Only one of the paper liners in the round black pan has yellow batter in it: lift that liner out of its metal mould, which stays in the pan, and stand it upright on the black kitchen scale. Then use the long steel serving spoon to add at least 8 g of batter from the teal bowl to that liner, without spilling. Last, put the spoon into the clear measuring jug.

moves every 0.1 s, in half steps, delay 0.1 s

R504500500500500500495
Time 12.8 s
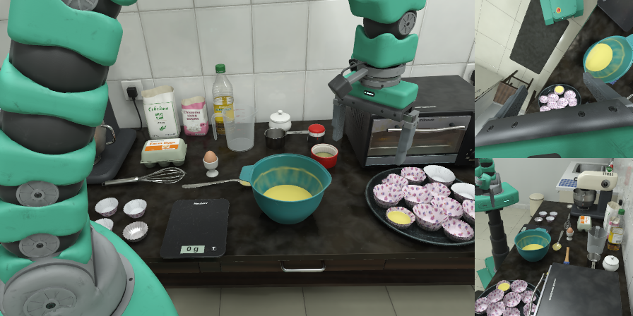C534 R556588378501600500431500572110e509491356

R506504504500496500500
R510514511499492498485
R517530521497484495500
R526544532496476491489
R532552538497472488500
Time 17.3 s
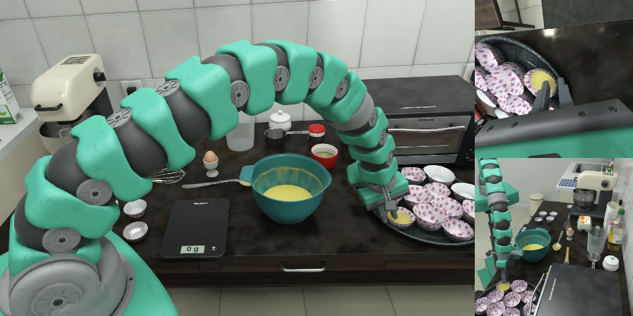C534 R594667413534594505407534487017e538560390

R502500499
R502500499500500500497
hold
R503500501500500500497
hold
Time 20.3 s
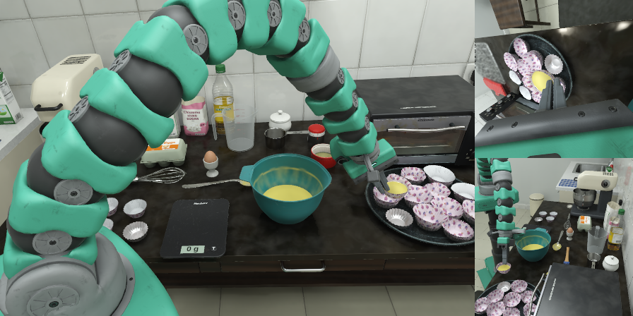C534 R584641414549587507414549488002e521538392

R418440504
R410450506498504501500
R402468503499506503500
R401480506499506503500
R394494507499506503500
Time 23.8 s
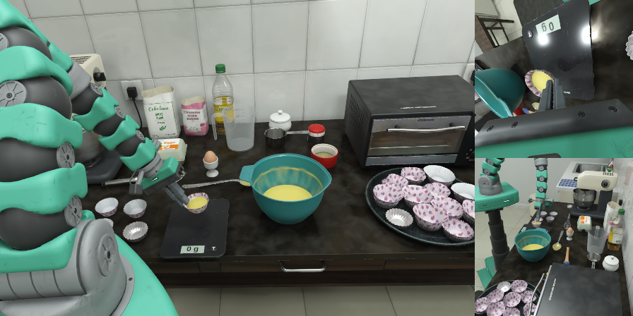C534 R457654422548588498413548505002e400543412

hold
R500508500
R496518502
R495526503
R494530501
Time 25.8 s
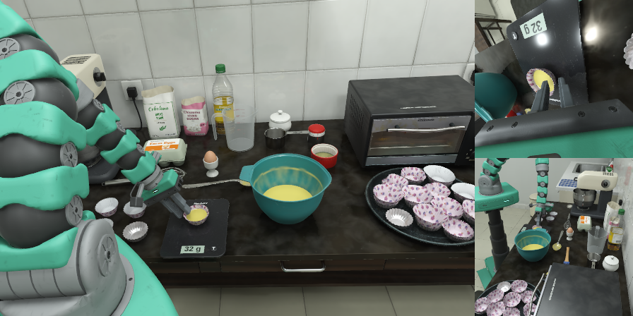C534 R455664422549587498413549505019e398553415

R498470501
R498456505503504501500
R501448511504510500500
R509458518507518501500
R516472528512526503500
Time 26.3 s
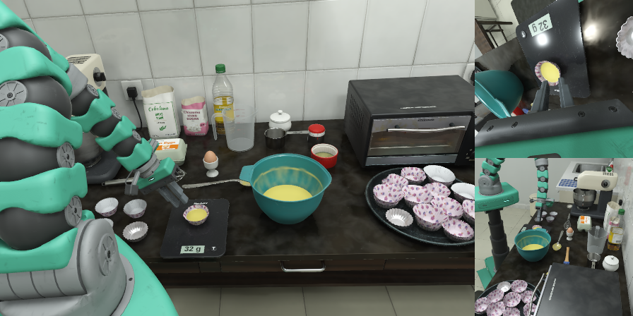C534 R455654424548588498413548510019e398544412

R519480535516530501500
R519482535516530501500
R517484534516530501500
R519486531517530503500
R520486532519530502500
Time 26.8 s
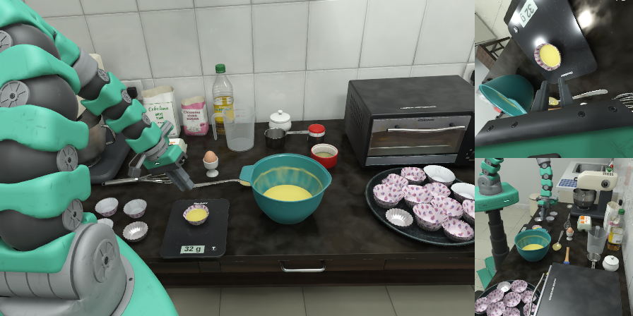C534 R459648433545589497420543541019e404539414

R518486533518530500500
R517490534516530501500
R518492533517530503500
R521494534517530503500
R518496533517530503503
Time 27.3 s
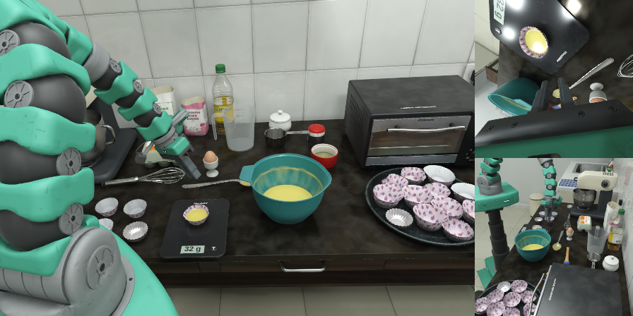C534 R464646442543590498435532569019e409538416

R518500532516530501500
R518504532517530503505
R517506534519530502500e526506516
R518508533519530502500
R518510533517530503500e531510523
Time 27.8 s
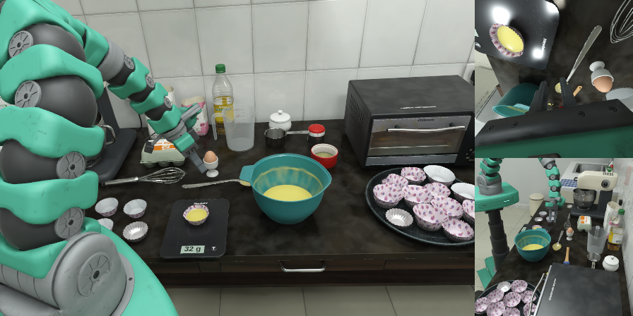C534 R468647452541591501461517591024e418541421

R517510534517530503504
R520506541518530500500e532512520
R519510535516530501500e533512522
R516514532517530503500e532514520
R517512530517530503503e530516516
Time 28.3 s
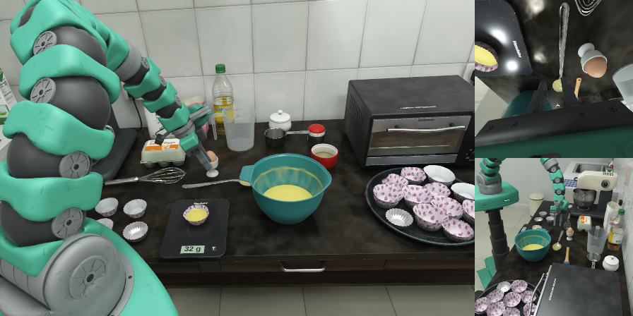C534 R471650461540592502486503599028e425543425

R514506524514524502500e521510512
R510506520510516502500
hold
R504500503503502501500
R502500499502500499500
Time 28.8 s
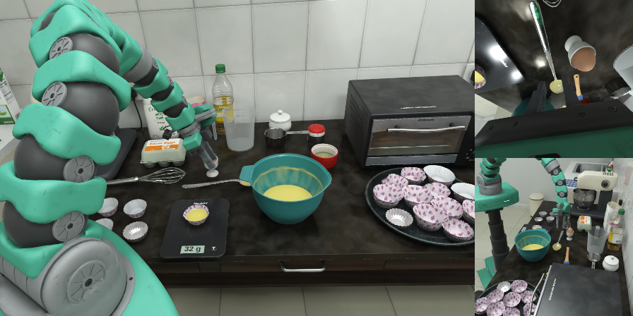C534 R474652466539592504502494600031e431545428

R502498499
R503500501
R503510501
R503526501e507518514
R501544502
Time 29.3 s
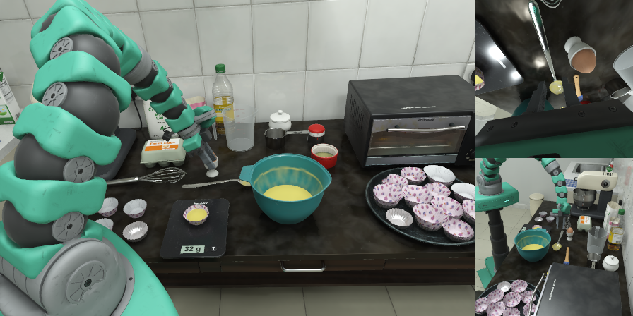C534 R474654466540592505502494600031e431546428

R501558502
R504558503
R503552501500500500497e516544514
R501542502501500502496e516534514
R501532502e512526510
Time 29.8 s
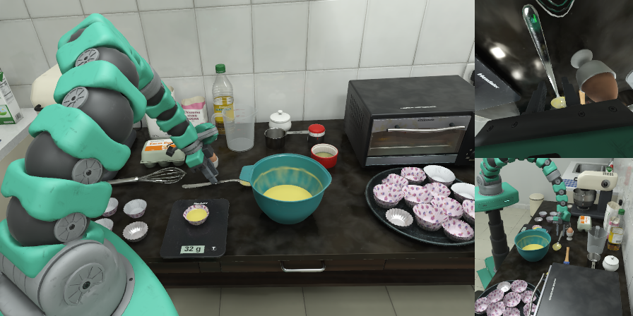C534 R473670467540592504503495600027e436559432

R503524501503500501497e506520508
R500522500e504520505
R500512500
hold
R502506499500500500497
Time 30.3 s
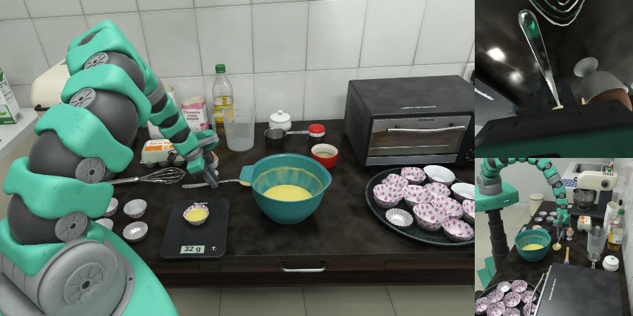C534 R473673467540592505503494600023e437562433

hold
R501506502501498502497
hold
R502506504501500502497
hold
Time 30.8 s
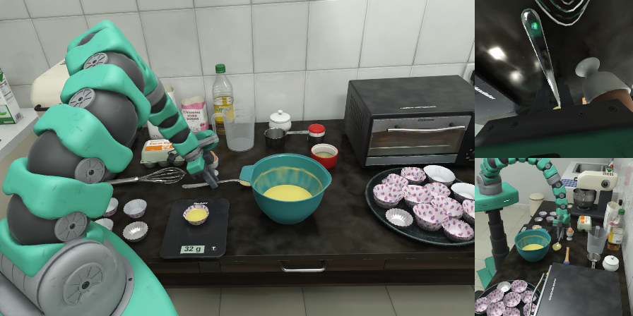C534 R473674466540592504502495600016e437562433

hold
hold
hold
hold
hold
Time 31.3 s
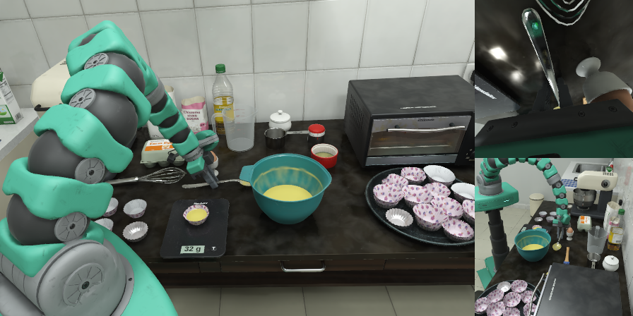C534 R473674466539592503502495600016e437562433

hold
hold
hold
hold
hold
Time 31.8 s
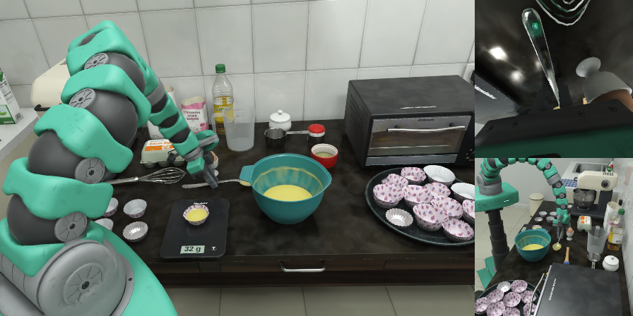C534 R473674466539592503502495600016e437562433

hold
hold
hold
hold
hold
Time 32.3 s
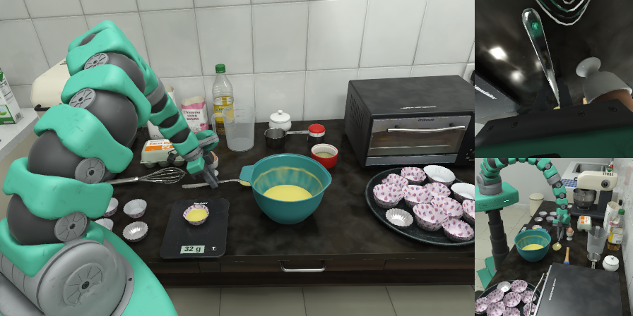C534 R473674466539592503502495600016e437562433

hold
hold
hold
hold
hold
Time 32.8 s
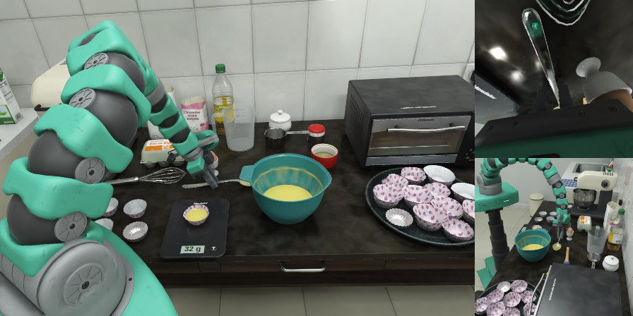C534 R473674466539592503502495600016e437562433

hold
hold
hold
hold
hold
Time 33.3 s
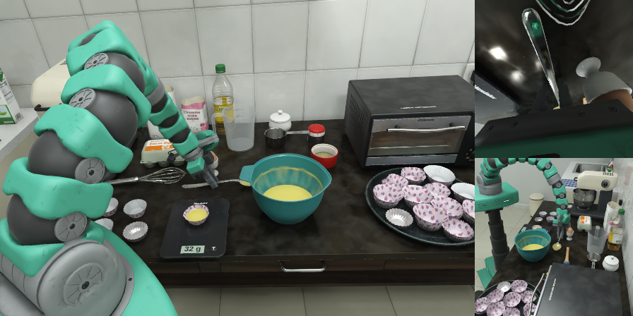C534 R473674466539592503502495600016e437562433

hold
hold
hold
hold
hold
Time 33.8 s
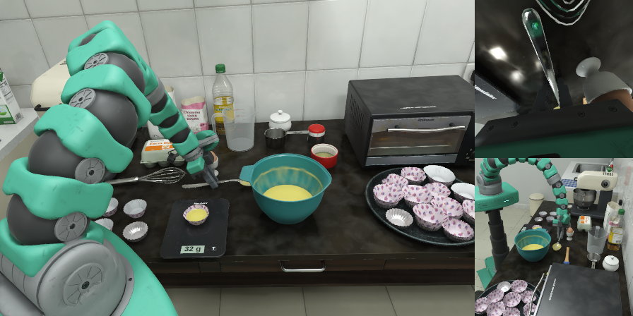C534 R473674466539592503502495600016e437562433

hold
hold
hold
hold
hold
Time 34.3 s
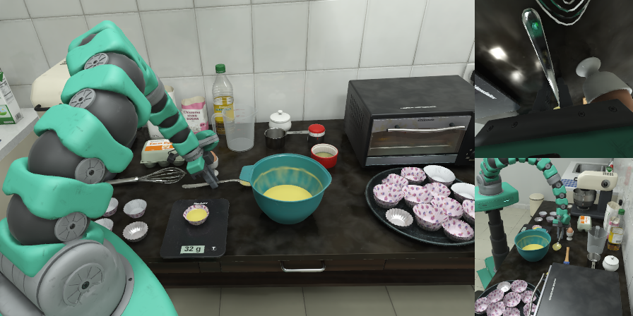C534 R473674466539592503502495600016e437562433

hold
hold
hold
hold
hold
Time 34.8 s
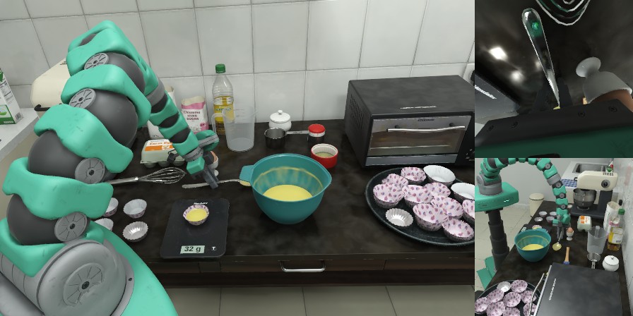C534 R473674466539592503502495600016e437562433

hold
hold
hold
hold
hold
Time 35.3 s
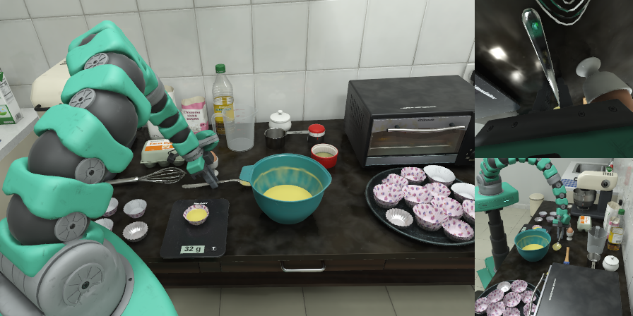C534 R473674466539592503502495600016e437562433

hold
hold
R502490508
R503474507
R504452500500500496497
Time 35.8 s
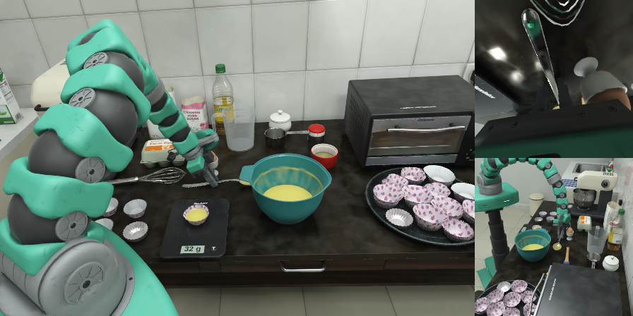C534 R473672467539592504502495600015e437561433

R505434497496500491496
R512420501492500488500
R521412498491502486497
R534410497492502484500
R545404496494502483497
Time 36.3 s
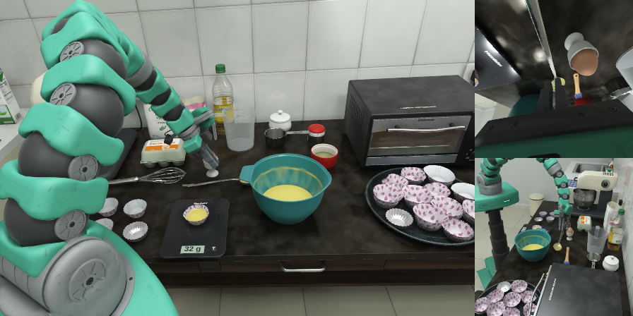C534 R476652467548588501502498600006e431549431

R544400499497500486500
R535398499499500489500
R521392497
R511390495
R509392491
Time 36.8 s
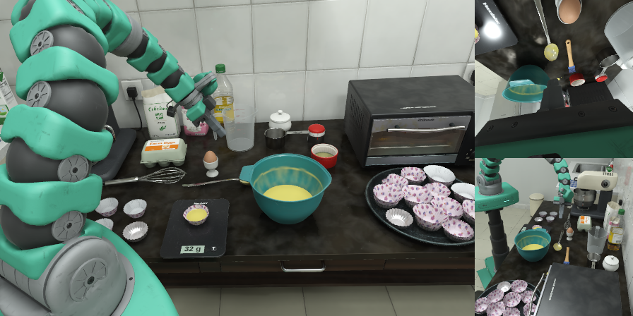C534 R484621467555583500502499600000e428528424

R517400481
R530424452
R544446425
R552470410
R556486408
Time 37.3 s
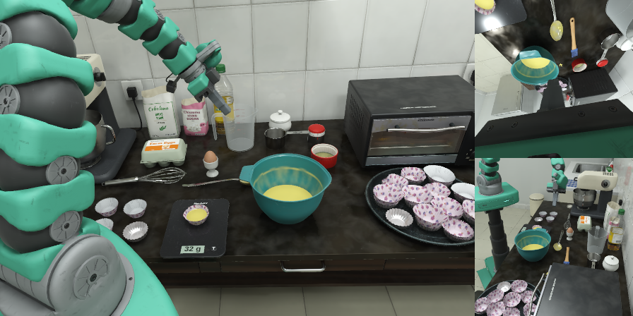C534 R491604455555583500502499600000e428514416

R553494412
R546492424
R532494442
R522498463
R514500482
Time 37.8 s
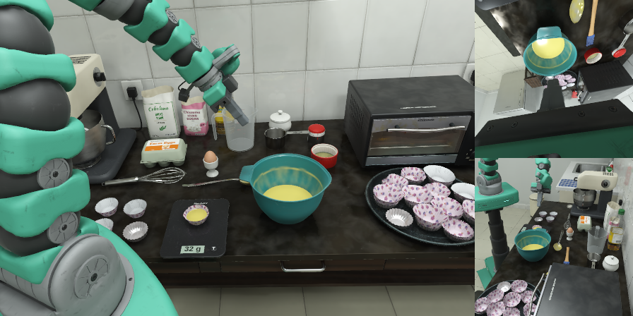C534 R502602435556583500502499600000e433507405

hold
R503498501
hold
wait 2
R504500500
hold
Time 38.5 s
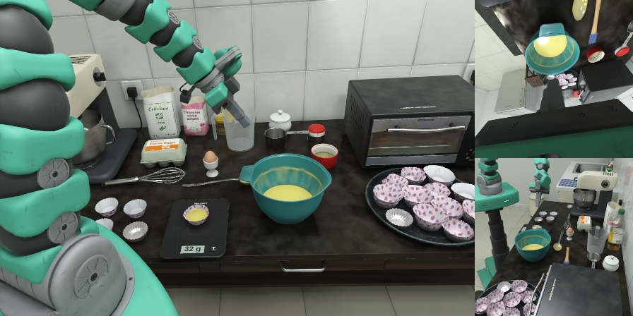C534 R502602434556583499502500600000e433507405

R504500500
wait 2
R496508506501500502506
R488518517500500504509
R477532531501500506500
R466544541502500508507
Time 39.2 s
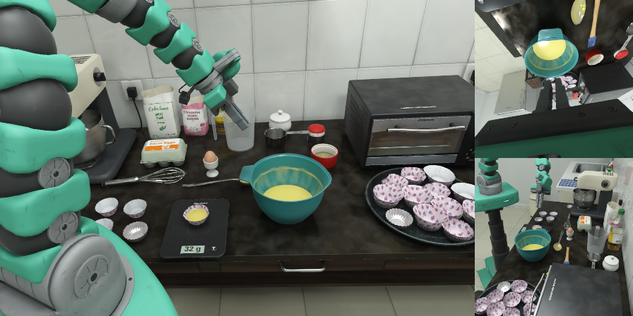C534 R499606438554584499502499600008e433510408

R457556548503498510500
R453562554506498513508
R452562557506498513500
R450564558504498513506
R451566559504498513500
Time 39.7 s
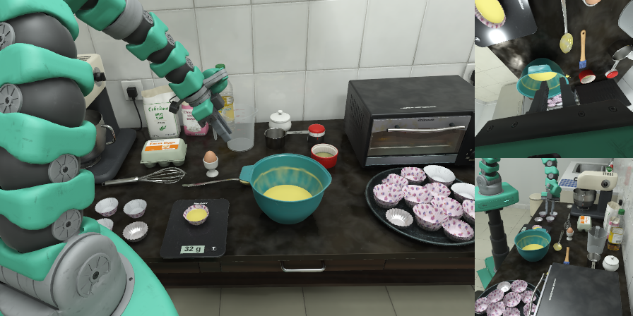C534 R487621451546589502501497600029e432518416

R455570553503500512500
R460576546504500509500
R464580540
R473580531502498504500
R479568526502498504503e501556530
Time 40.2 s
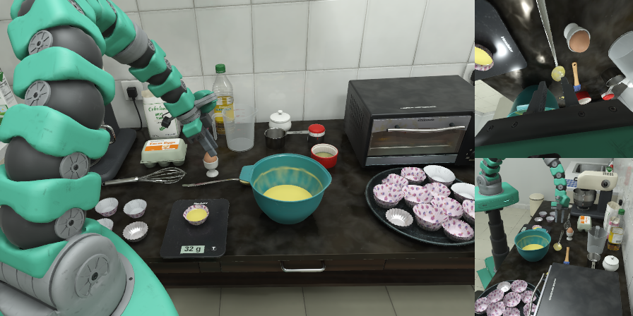C534 R474644466540592504501495600029e431537428

R489550514
R495532509
R500514504
R500504500
hold
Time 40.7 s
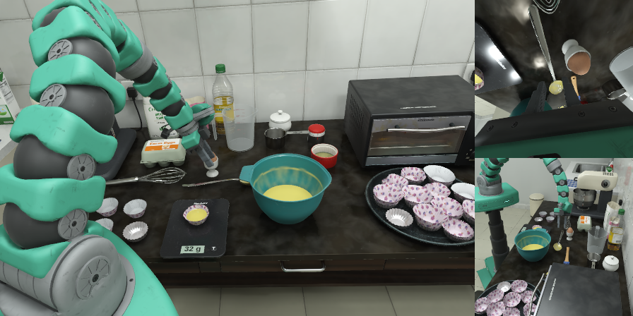C534 R472652468539592505501494600032e432543431

hold
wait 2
R502512499499500498500
R500526500498500496500
R498544501496500495500
R498554501496502495497
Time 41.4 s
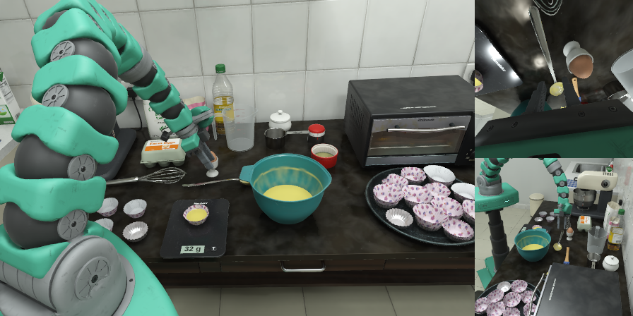C534 R472655468540591504501495600032e431546432

R498554501496502495500
R499548498496500497500
R500536500
R502530499500500500497e510526511
R504526498e509522514
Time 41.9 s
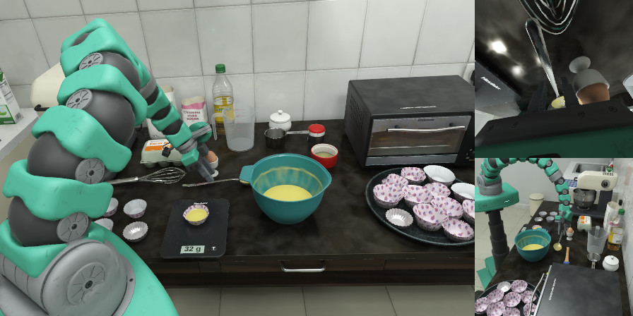C534 R471668468544590500502499600029e433560434

R502522499
R502510499
hold
R503498501500500500497
R504498500500500500496
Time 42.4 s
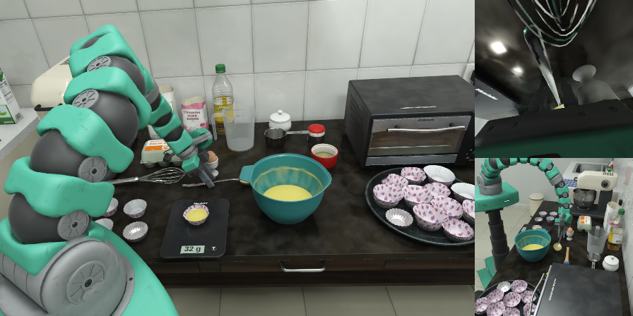C534 R471673468544590500502499600026e434563435

hold
R502500499500500500497
hold
R502498499501500502497
hold
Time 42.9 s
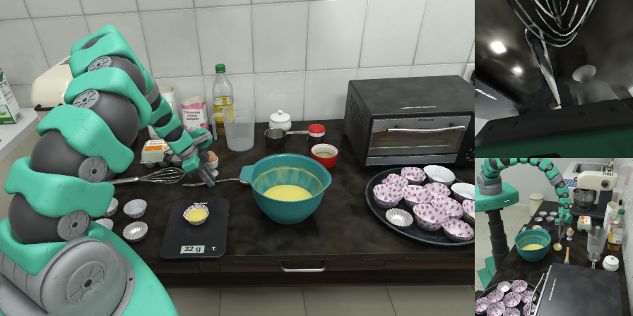C534 R471673468544590500502499600019e434564435

R502498499500500500497
hold
R503500501498500501497
hold
hold
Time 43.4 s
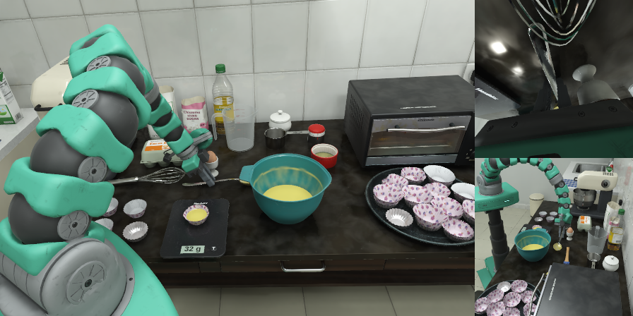C534 R471673468544590500502499600013e435563435

R502500499500500500496
R502500499500500500509
hold
hold
hold
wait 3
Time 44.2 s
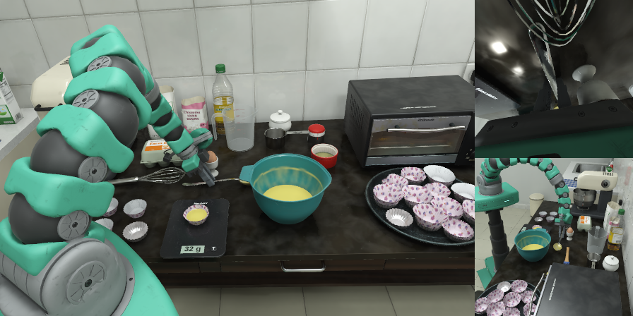C534 R471673468544590500502499600013e435563435

hold
R507490497
R510478493
R510464493
R509452496
R507438501498500496500
R506426504499500494500
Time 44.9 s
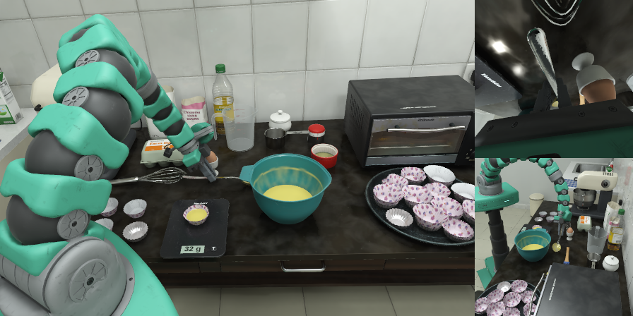C534 R473664466544590500502499600013e432554434

R518416505499500489500
R531414500497500488500
R541412498498500487500
R544406499498500487500
R534404497499502489497
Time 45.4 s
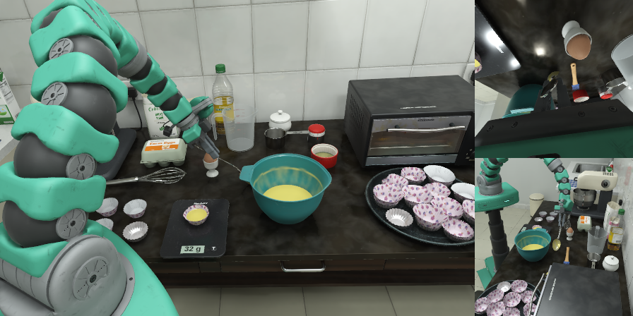C534 R478643467551586500501499600012e429541430

R524402499498502492500
R513400498
R508398498499500498497
R511412490
R510456488
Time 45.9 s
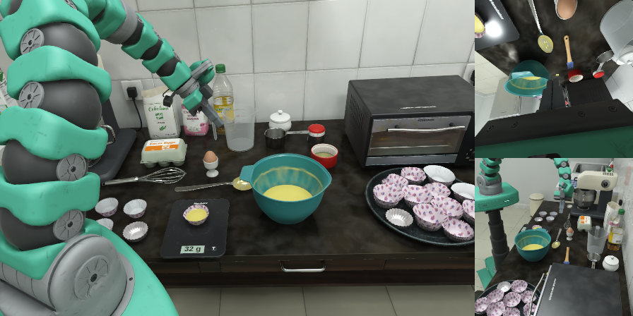C534 R483616467556583500501499600000e428524424

hold
hold
hold
hold
R498510501501500502506
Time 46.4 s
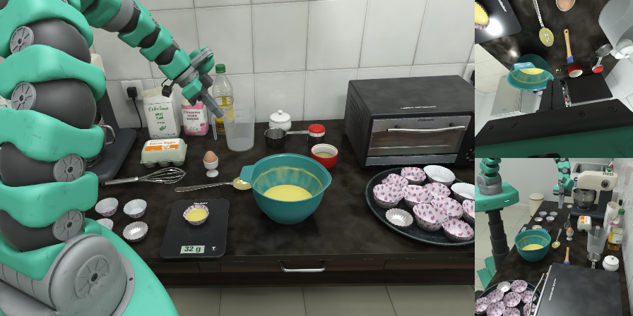C534 R484611465556583499502500600000e428520422

R495524498504498505509
R488544497505498506500
R479560497506498508507
R473576500510496511500
R471586494511496513508
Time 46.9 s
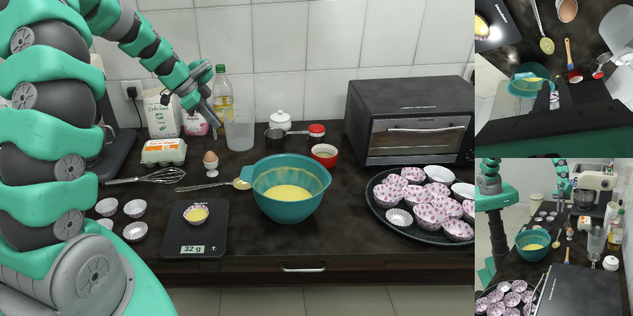C534 R480620465553585503500496600016e426524423

R468590493513496514500
R468588498513496514505
R473580495511496513500
R479564497510496511500
R485546496506498508500
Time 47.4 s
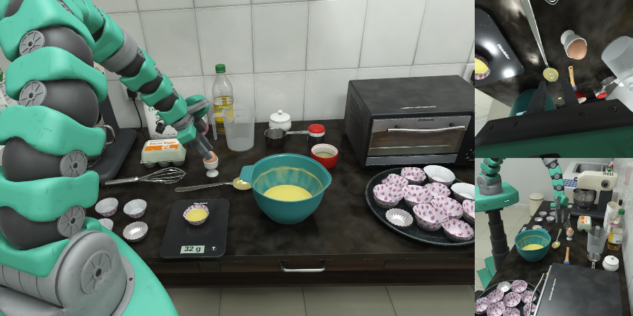C534 R472644464543589514498486599029e425537425

R491530495
R496514497502500504500
R500502500501500502503
hold
hold
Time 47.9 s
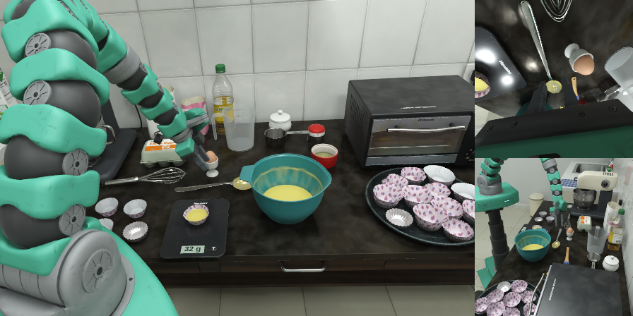C534 R469652464539591517498483598031e425541426

hold
hold
R500512500
R498526496500498500497
R496544495
R493554495
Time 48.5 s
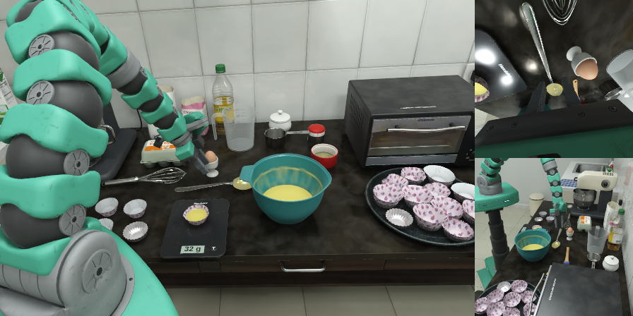C534 R468657463539591517497483599028e423546427

R493558495
R496552495501498502497
R504540498
R508528503501500502497
R509522505
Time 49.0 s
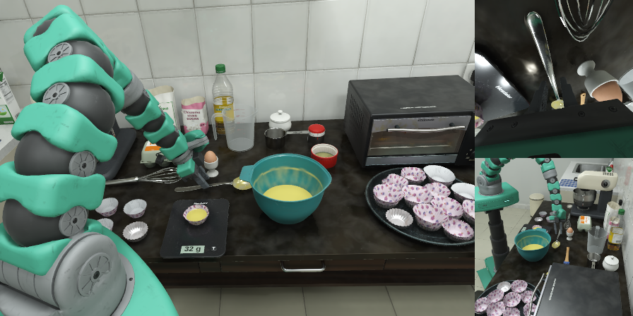C534 R467670463539591517497483598022e423557428

R509520505
hold
R505502497
R504500498
R504500498500500500497
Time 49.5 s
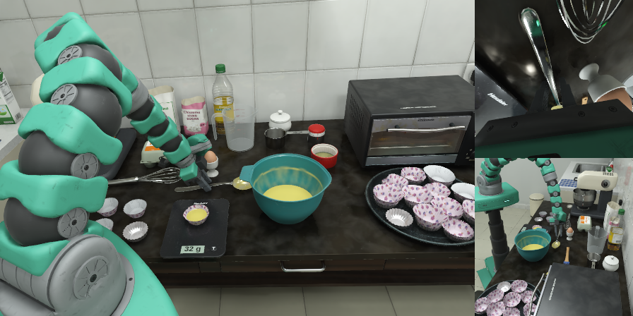C534 R468673463538591517497483598023e425560429

hold
hold
R503498501500500500497
hold
R502500499500500500497
hold
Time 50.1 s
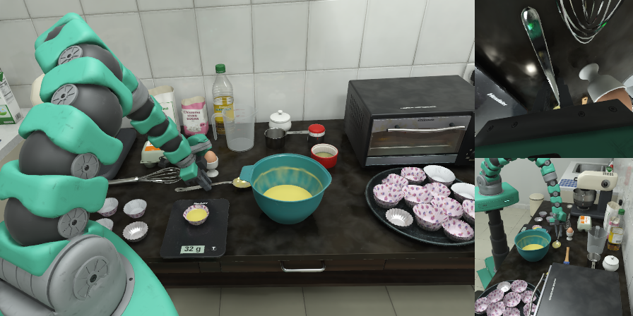C534 R468673463538591517497483598017e425561428

R504498498500500500497
hold
R503498501
hold
hold
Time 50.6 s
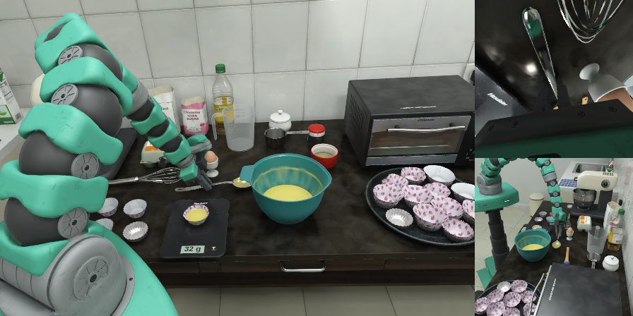C534 R468673463539591517497483598012e425561428

hold
R502494499494500501500
R502490499487500500500
R504486503482500500500
R502480504482500500500
R504468503486500498500
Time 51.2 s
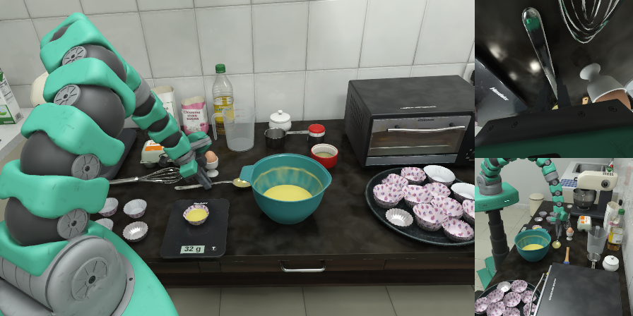C534 R468671464539592508497493600012e429558431

R504458500489500496500
R506446499494500492500
R508440503499500489500
R514438502499500489500
R521438501499500489500
